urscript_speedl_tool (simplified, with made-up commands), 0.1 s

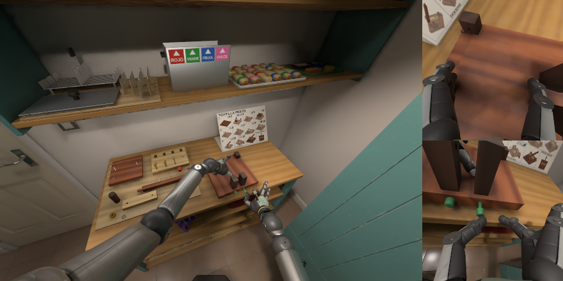R 232 760 412, -9 50 86, 89 -35 30, 21, tips 0 -20 145, 23 101 130, 0 19 146, -23 101 131. L 110 735 562, 50 74 45, 59 9 -80, 126, tips 0 76 144, 23 -74 146, 0 -74 147, -23 -75 146. Base. Head 0 41. Camera 798, 0 66 76, 100 0 0

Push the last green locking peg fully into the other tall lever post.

right: speedl(in_tool([0.014, 0.004, 0.028, 0.00, 0.00, 0.00]), a=5)
right: rq_move(200)
right: set_thumb([0.000, 0.000, 0.000])
right: set_index([0.000, 0.000, 0.000])
right: set_middle([0.000, 0.000, 0.000])
right: set_ring([0.000, 0.000, 0.000])
left: speedl(in_tool([0.000, 0.000, 0.000, 0.00, 0.00, 0.00]), a=5)
left: rq_move(18)
left: set_thumb([0.000, 0.000, 0.000])
left: set_index([0.000, 0.000, 0.000])
left: set_middle([0.000, 0.000, 0.000])
left: set_ring([0.000, 0.010, 0.000])
set_base([0.000, 0.000, 0.00])
set_head([0.00, 0.00])
